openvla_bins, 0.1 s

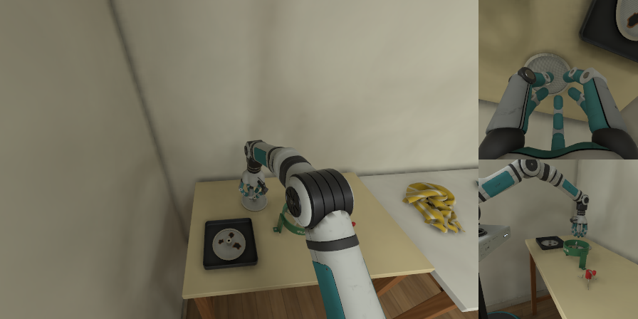R 62 160 902, 0 79 61, -87 -31 39, 36, tips 0 -26 147, 25 -8 147, 16 21 147, -15 21 147, -25 -8 147. Base. Camera 782, 0 -79 -62

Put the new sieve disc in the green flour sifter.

132 131 139 128 128 128 59 128 128 128 128 128 128 128 128 128 128 128 128 128 128 128 128 128 128
